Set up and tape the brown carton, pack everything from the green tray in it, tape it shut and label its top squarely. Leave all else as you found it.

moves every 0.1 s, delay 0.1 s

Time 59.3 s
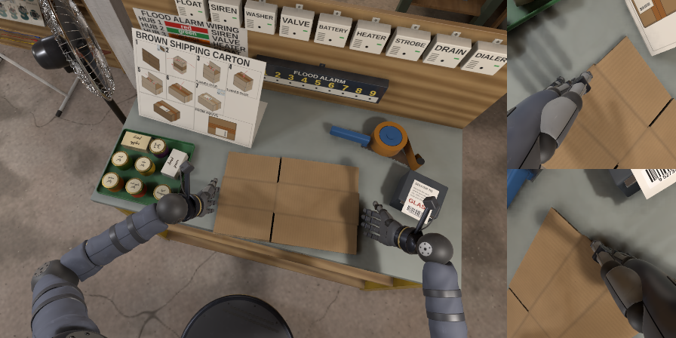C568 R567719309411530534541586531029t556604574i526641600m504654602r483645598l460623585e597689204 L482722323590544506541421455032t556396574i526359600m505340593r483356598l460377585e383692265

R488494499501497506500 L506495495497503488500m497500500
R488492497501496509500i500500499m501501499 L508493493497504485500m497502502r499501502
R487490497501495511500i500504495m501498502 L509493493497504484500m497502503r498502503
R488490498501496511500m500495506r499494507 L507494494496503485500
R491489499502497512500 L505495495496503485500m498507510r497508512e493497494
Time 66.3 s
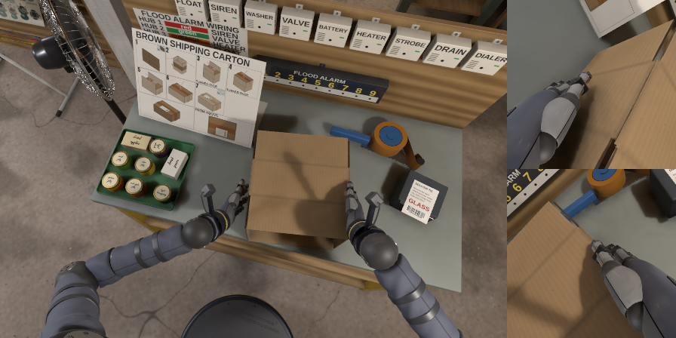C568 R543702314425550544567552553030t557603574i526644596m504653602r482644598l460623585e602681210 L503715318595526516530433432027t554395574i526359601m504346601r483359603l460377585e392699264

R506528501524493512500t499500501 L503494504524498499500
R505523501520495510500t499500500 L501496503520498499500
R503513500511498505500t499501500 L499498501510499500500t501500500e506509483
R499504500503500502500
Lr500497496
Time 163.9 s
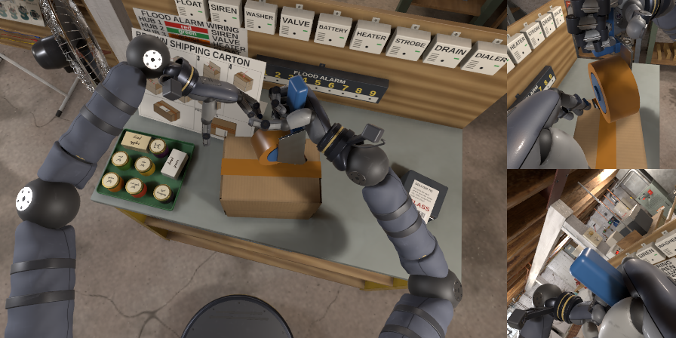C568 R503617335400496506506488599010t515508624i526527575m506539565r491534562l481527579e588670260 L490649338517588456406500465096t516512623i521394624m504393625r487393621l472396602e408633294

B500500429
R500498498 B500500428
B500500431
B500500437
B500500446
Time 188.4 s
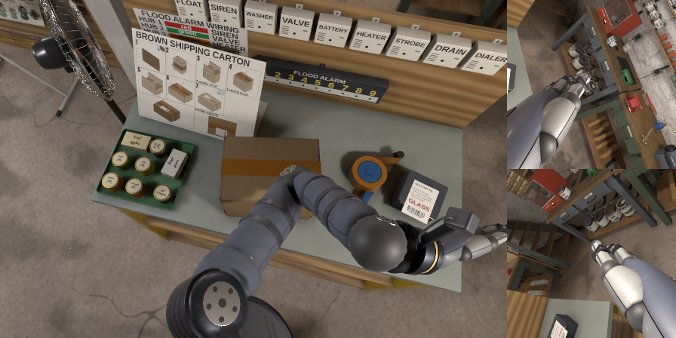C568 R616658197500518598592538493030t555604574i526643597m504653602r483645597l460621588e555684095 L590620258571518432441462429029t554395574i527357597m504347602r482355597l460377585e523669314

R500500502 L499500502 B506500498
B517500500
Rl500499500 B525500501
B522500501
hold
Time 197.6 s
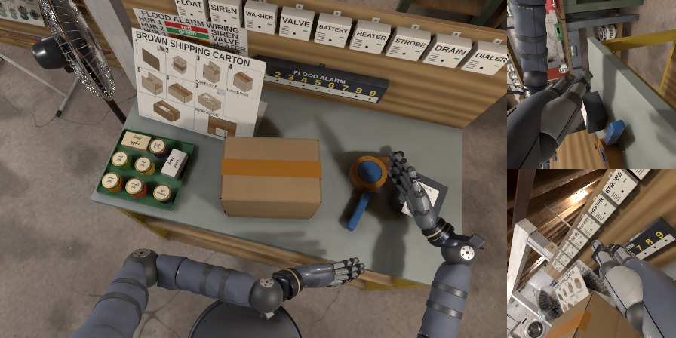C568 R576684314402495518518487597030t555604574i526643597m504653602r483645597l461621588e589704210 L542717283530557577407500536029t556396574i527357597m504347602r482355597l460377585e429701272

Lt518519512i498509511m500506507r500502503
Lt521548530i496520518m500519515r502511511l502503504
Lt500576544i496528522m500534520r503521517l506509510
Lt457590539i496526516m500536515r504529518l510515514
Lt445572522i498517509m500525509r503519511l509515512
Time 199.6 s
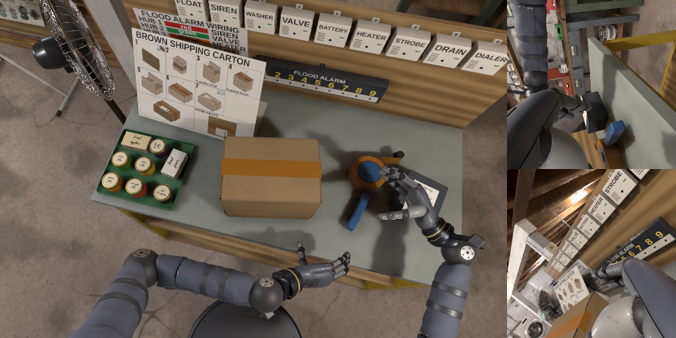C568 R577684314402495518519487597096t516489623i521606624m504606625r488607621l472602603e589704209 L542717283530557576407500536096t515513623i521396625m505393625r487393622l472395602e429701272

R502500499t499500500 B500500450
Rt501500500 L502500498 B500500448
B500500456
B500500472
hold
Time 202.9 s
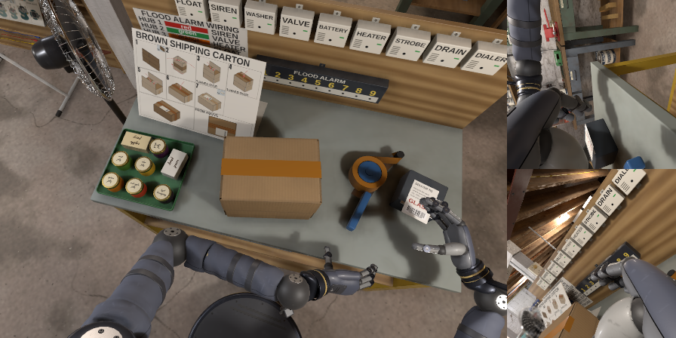C568 R596684295407495536536487592091t515495624i521599625m504602625r488603622l472601604e590704190 L559716280537561570414495550095t515509624i521400626m504397625r487397622l472398603e448696286

R499499500t500506500m500489500r500488500l501494503 L520501549501503495500t499490500i500509500m500512500r500511500l501506503
Rt500504500i500495500m500495500r500495500l501491503 L518501542502502489500t499489500i500511500m500512500r500512500l501512503
Rm500495500r500495500 L511501525502501491500t500490500m500510500r500511500l500512503
Rt500501500 Lt500497500i500503500m500505500r500505500l500508501
Lt500498500i500502500m500503500r500503500l500503500
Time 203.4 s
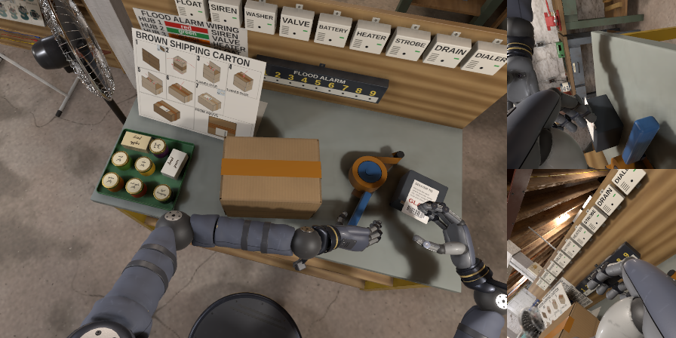C568 R596684296407495536536487592063t515508624i521586625m504587625r488588622l473589609e590704190 L569717304542558570415499552058t515491625i521418626m504417625r487416622l473414609e450689293

Lt500498500i500501500
hold
L500504500t500497500i500505500m500505500r500505500l500505500
L501516500t500496500m500505500r500505500
L501527499500499500500t500496500i500505500m500505500r500505500l500505500
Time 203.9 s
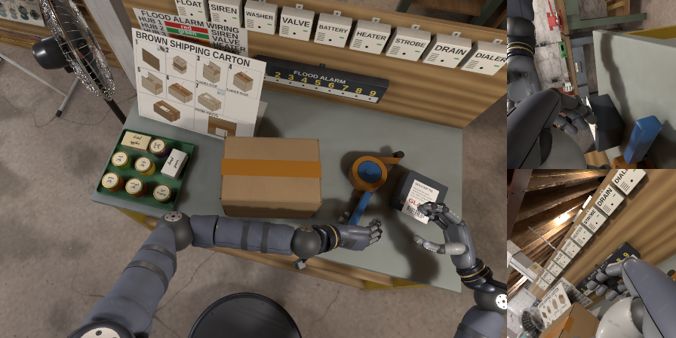C568 R596684296407495536536487592062t515508624i521585625m504585625r488586622l473588609e590704190 L569717304543557570415500552052t515488625i521421626m504420625r487420622l473418609e450689292

L501531498t500496500i500505500m500505500r500505500l500505500
L500529499t500496500i500506500m500505500r500505500l500505500
L499525500t500495500i500506500m500505500r500506500l500505500
L499520500t500494500i500506500m500505500r500506500l500505500
L500514500t500494500i500506500m500505500r500506500l500505500
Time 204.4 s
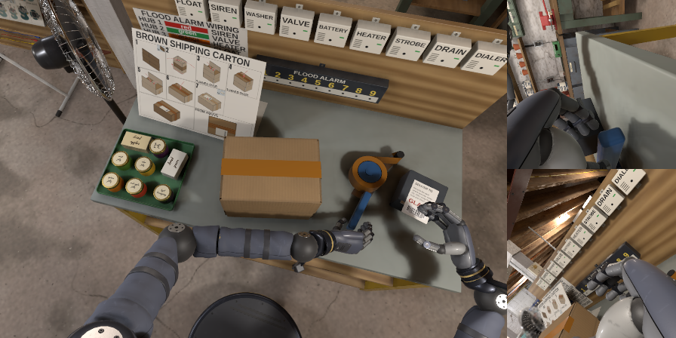C568 R596684296407495536536487592062t515508624i521585625m504585625r488586622l473588609e590704190 L569732304542557570414500552037t515482625i521430626m504429625r487429622l473427609e450696286

L500509500t500494500i500506500m500505500r500506500l500505500
L500504500t500494500i500506500m500505500r500506500l500505500
Lt500494500i500506500m500505500r500506500l500505500
Lt500494500i500501500m500505500r500506500l500505500
Lt500498500m500505500r500506500l500505500
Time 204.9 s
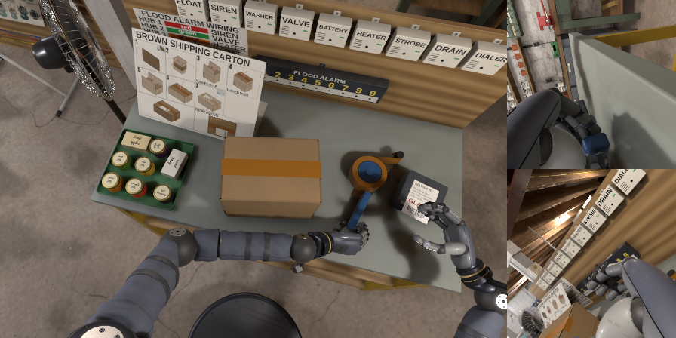C568 R596684296407495536536487592062t515508624i521585625m504585625r488586622l473588609e590704190 L569737304542557570414500552021t515473625i521438626m504437625r487438622l472435609e450697284

Lt500495499i500505499m500501500r500505500l500507500
Lt502481493i500513496m500505497
Lt503467486i499519493m500508495r501505498
L500495501498500501500t505461482i499521491m501510495r501506497
L500480501493500503500r501507497
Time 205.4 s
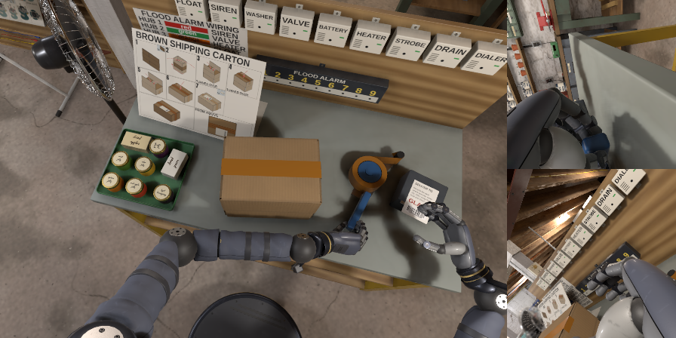C568 R596684296407495536536487592062t515508624i521585625m504585625r488586622l473588609e590704190 L569737304542557570414500552017t515471624i521440626m504439625r487443623l472443609e450697284

L501465501488500505500t504462483i498521491
L501460501486500507500
L500460501486499507500t501462482
L500462501486499506500i501523490r500503499
L500463502486499506500
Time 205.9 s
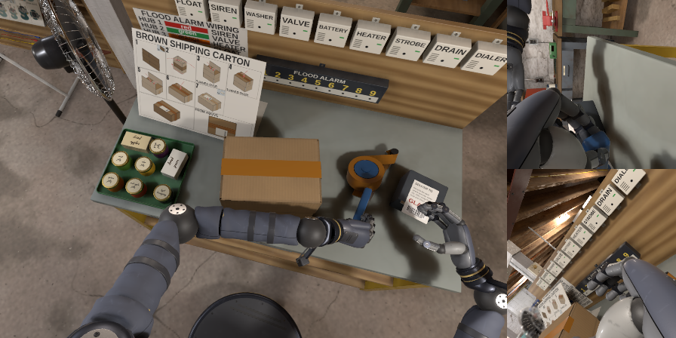C568 R596684296407495536536487592062t515508624i521585625m504585625r488586622l473588609e590704190 L569721304536574557414503551015t519470625i518438626m505441624r488447621l472443609e453683297

L501464502487499506500t498463482i499524490m500507497r500501500
L501462501485499506500
L501454503480498508500
L502447504475496509500t500464483m500510496r500498501
L502449504474495509500t499464483r500496502
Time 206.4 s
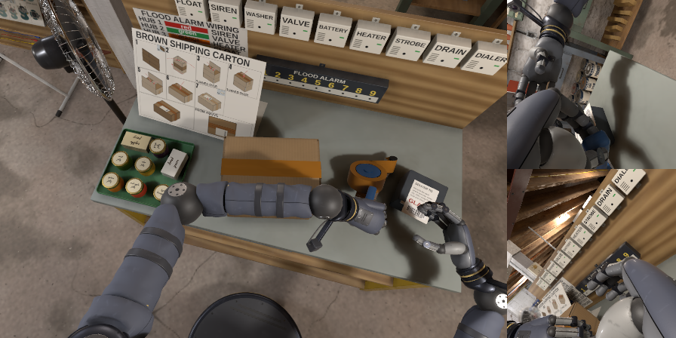C568 R596684296407495536536487592062t515508624i521585625m504585625r488586622l473588609e590704190 L569700304526591533412508548015t518469624i516438626m504439625r488450620l472443609e458667305

L501455503475495509500
L501461503475494508500
L501467503476492508500
L501474504477491509500t497464483i503525490e516482498
L501480504478491509500e514485497
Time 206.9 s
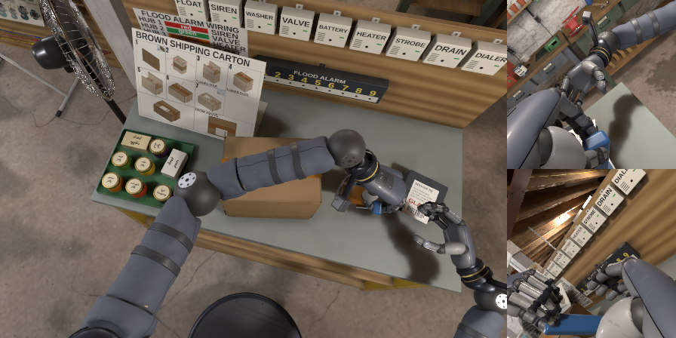C568 R596684296407495536536487592062t515508624i521585625m504585625r488586622l473588609e590704190 L570677305510599488406513532015t518469624i516438626m503440625r488450620l472443609e469655305

L501485504480490509500i500524490m501509496r500498500e511485498
L501489503481489509500t504464483i491516493m501514494r500502499e506483500
L500493503482488509500t511464484i490510495m500517492r501507497e501482502
L500495504484487508500t515465485r501508497e497486502
L499497503489487505500t516465485i496516493r502506497e491491505
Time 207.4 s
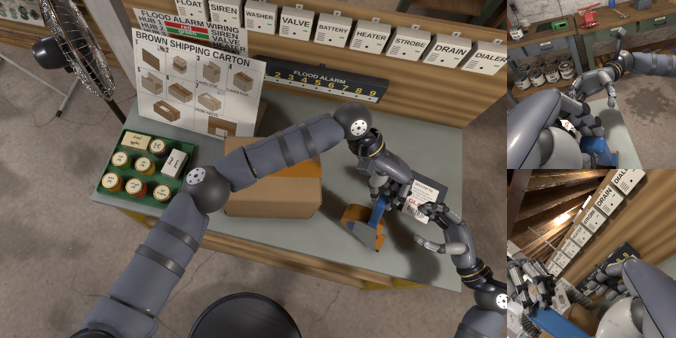C568 R597684296407495536536487592062t515508624i521585625m504585625r488586622l473588609e590704190 L570670305500588452401505509014t505468623i524443625m505434627r487445622l472443609e474646305

R491500503 L499499501495489502500i498520491r501502499
R467500512 L498500500498494501500i498522491m501515493r500498501
R452500516 Lt509464483r500499501
R468499511
R490499503 Lt510464483r500497501
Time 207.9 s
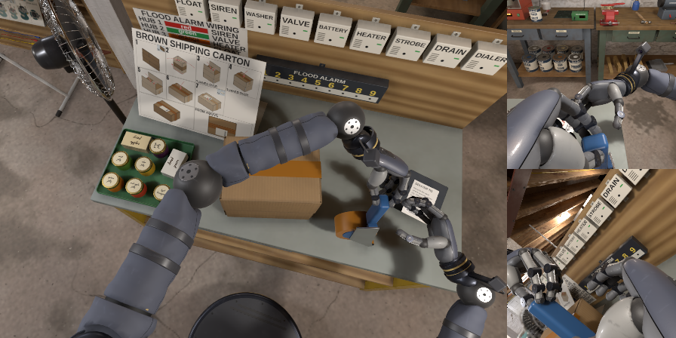C568 R585684300407495535536487592062t515508624i521585625m504585625r488586622l473588609e586707191 L570669305504582442400500493016t512469624i520439626m503437626r488450619l472443609e470644307

hold
hold
hold
hold
L499500501
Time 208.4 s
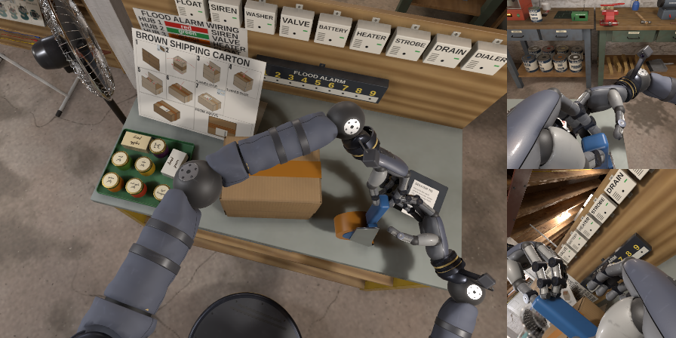C568 R582684301407495536536487592062t515508624i521585625m504585625r488586622l473588609e585707191 L570669305504582443400500493016t512469624i520439626m503437626r488449619l472443609e470645307

hold
L500500500
Lt511463483
hold
hold
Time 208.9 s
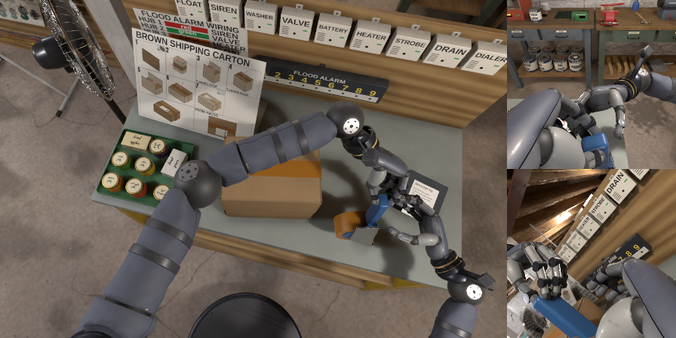C568 R582684301407495536536487592062t515508624i521585625m504585625r488586622l473588609e585707191 L570669306504582443400501494016t512469624i520439626m503437626r488449619l472443609e470645307

R494499501498501498500
R487499502495504496500
R482498502494505495500
R481498502494506495500
R477499506496504497500
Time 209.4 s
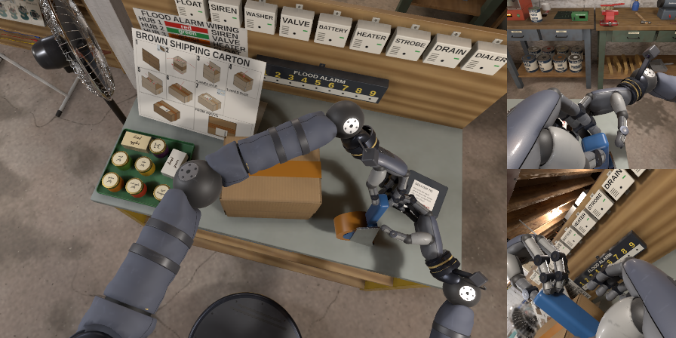C568 R578684302408502540540490591062t515508624i521585625m504585625r488586622l473588609e586707188 L570669306504582442400501494016t513469624i520439626m503437626r488448620l472443609e470645307

R472501511
R470501515
R469501515
R474502512
R482501508 Lt511463482r500498501
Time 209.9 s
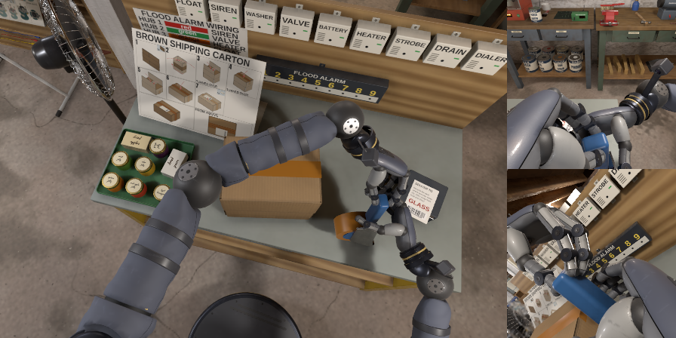C568 R563684308410506543542492590062t515508624i521585625m504585625r488586622l473588609e584708189 L570669306504582442400501494016t513469624i520439626m503437626r488448620l472443609e470645307

R487501506
R488501505
R491500504
hold
hold
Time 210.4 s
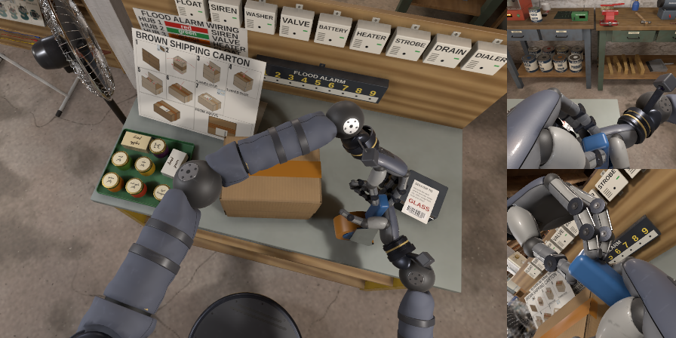C568 R556685311410506543543492590062t515508624i521585625m504585625r488586622l473588609e582709193 L569669306504582443400501494016t514470624i520439626m503438625r488447620l472443609e470645307

hold
Ri500498500m500498500r500498500l500498500
Ri500489500m499490501r499488500l498490502 L500500500500499501500
Ri502493502m499491502r497489501l498485502
Ri502484498m500485496r498485498l499485501
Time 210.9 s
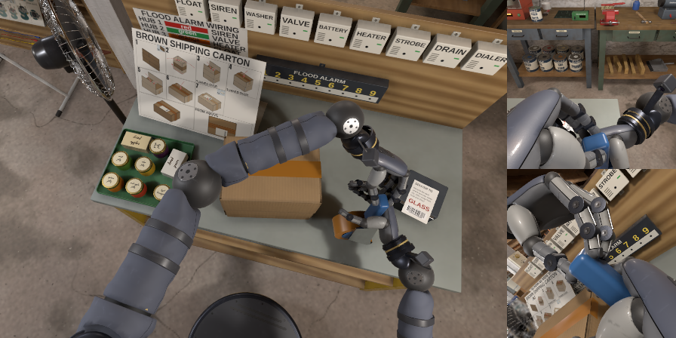C568 R555685312410506543542492590056t515509624i521579625m504580626r487579622l471582610e582709193 L569669306504582443400500493016t514470624i520439626m503438625r488447620l472443609e470644307

Ri501484497m501485495r500485496l500486500
R499500500500501500500i500485497m501485495r502486496l502486499
Ri499485495m501486494r502486495l503487498
Ri499486494m500487493r502487494l504488497
Ri498486494m500487492r502487493l505488496
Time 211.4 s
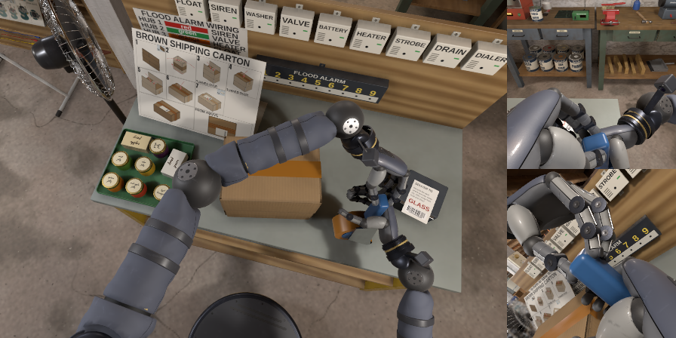C568 R555685312410506543543492590033t515509624i522556621m505557619r487557616l473558609e582709193 L569669306504582443400500493016t514470624i520439626m503438625r488447620l472443609e470644307

Ri498487492m500488491r502488492l505489495
Ri498488492m501489491r501489492l505489494
Ri498488491m500490490r501489491l504489494
Ri499490491m500491490r501490491l504490493
Ri499490490m500491489r501491490l505491492 Lt511463482r499498501
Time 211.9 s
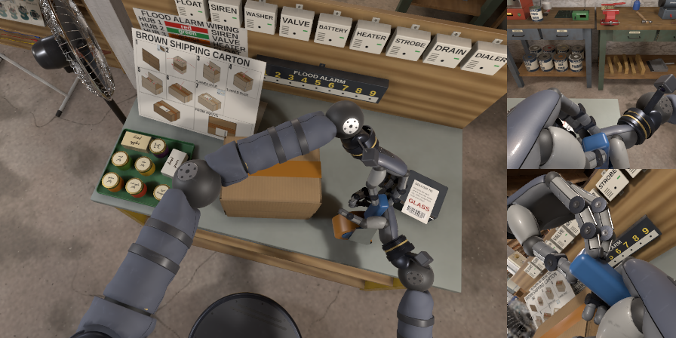C568 R555685312410506543543492590014t515509624i519536609m505539604r490538604l478540601e582709193 L569669306504582443400500493016t514470624i520439626m503438625r488447620l472443609e470644307

Ri500490489m500492489r501492490l505493493
Ri500492489m500493488r501493489 Lt510463483r500503499
Ri500496493m500495489r501493489
Ri500499497m500497491r501494489l503500500
Ri500501501m500500493r501496490l504501500
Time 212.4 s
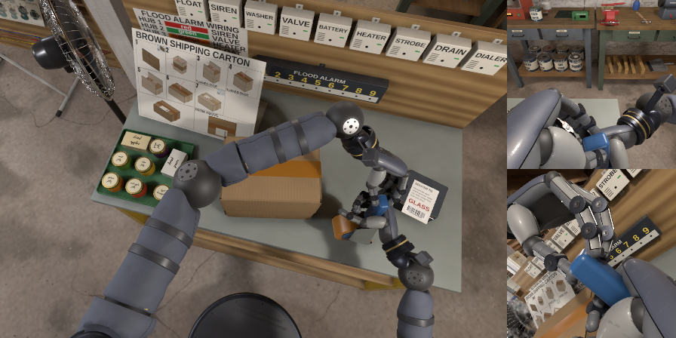C568 R555685312410506543542492590003t515508624i519525594m505528586r491526587l481532594e582709193 L569669306504582442400500493016t515470624i520439626m503438625r488449620l472443609e470645307

hold
Rm500502496r500500494
Rm500502496r500501495
Rm500502495r500501495
Rm500502496r499501495
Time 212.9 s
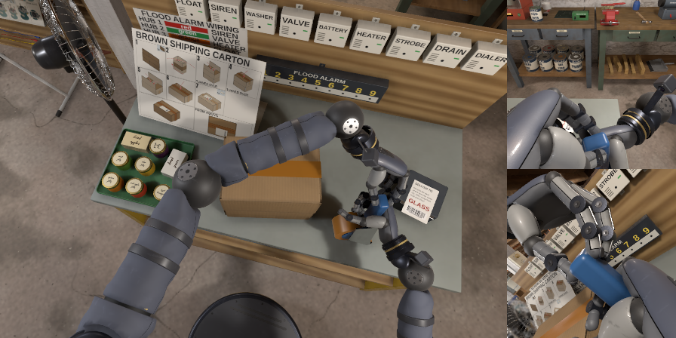C568 R555685312410506543542492590005t516508624i519526595m505530578r492525576l482533595e582709193 L569669306504582442400500493016t515470624i520439626m503438625r488449620l472443609e470645307

Ri500499499m500502496r499502496l503500499
Rm500502496r499502496
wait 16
Lt507469488i500518493m501511495
Lt503488497i500507498m500504498
Lt500501500i500499500m500499500r500499500l500499500
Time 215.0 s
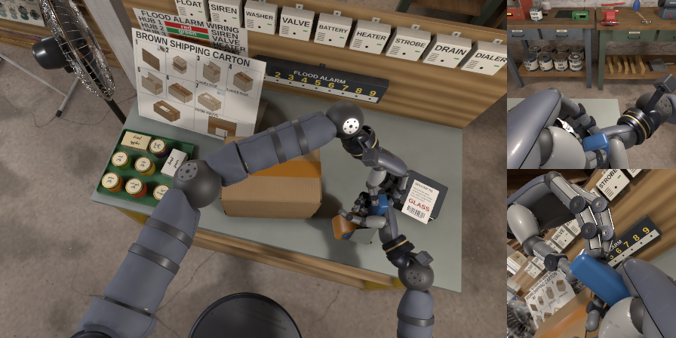C568 R555685312410506543542492590006t516508624i519525595m505533572r491527570l483533595e582709193 L569669306504582442400500493016t515470624i520439626m503438625r488449620l472443609e470645307

Lt500502500i500498500m500498500r500498500l500498500
Lt501502499i499496500m500497500r500496500l500496500
Rm500503497r500502496 Lt501502499i499495500m500496500r500495500l500495500
Ri500498497l502499498 Lt501508499i500490500m500489500r500485501l500486500
Rm500503497r500503497l503497496 Lt501512499i501487500m500487500r500480502l498483500
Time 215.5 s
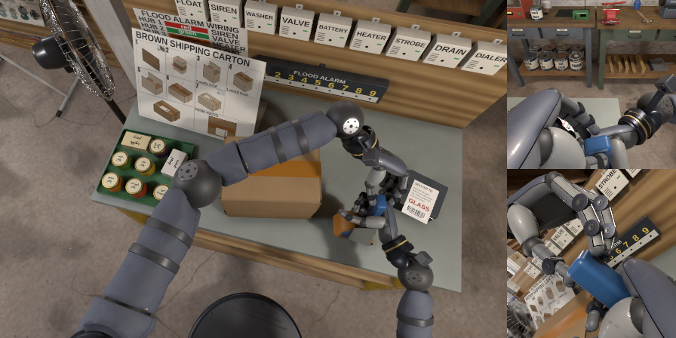C568 R555685312410506543543492590006t515508624i519525595m505533571r491528569l483533595e582709193 L569669306504582443400500493025t514476624i519436626m503435625r488446620l472439609e470644307

Rm500503497r500503497l502496496 Lt501511500m501491500l499484500
Rt500501500m501503496r500503497l502496496 Lt501506500r500488501l501491500
Rt500502500i500499498m501502496r500503497 Lt500499501i501498500
hold
Lt500497500
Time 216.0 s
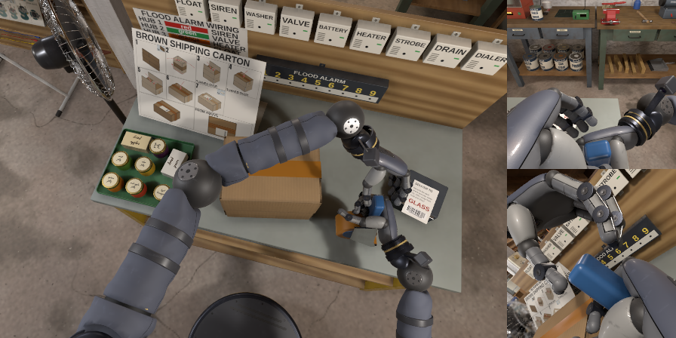C568 R555685312410506543543492590006t515509624i519523591m506537568r491531564l485529590e582709193 L569669306504582443400500493049t515487624i520423626m504423625r488423622l472420610e470644307

Lt500498500
L500500500
hold
L500499500
L499492505
L499483511
L499479514
